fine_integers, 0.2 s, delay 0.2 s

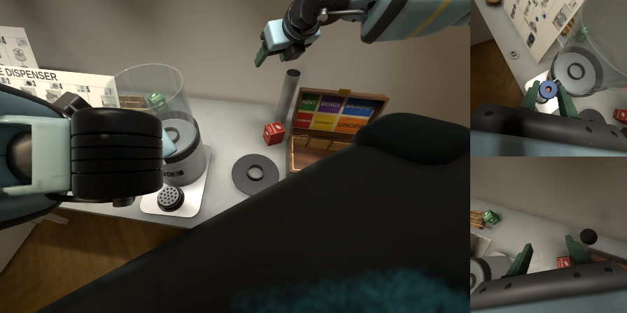R 535 -350 280, 58 -6 -81, -12 -99 -1, 65. L 415 37 243, 62 12 -78, 19 -98 0, 35. Base. Camera 155 -34 543, 49 -27 -83, -48 -88 0
53545,-35041,27965,29567,-1743,9573,6494,41489,3665,24280,-28870,-2825,-10220,3517,0,0,0

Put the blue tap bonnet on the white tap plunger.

53548,-35043,28020,29565,-1740,9583,6494,41509,3642,23641,-28878,-2800,-10105,2914,1,4,0
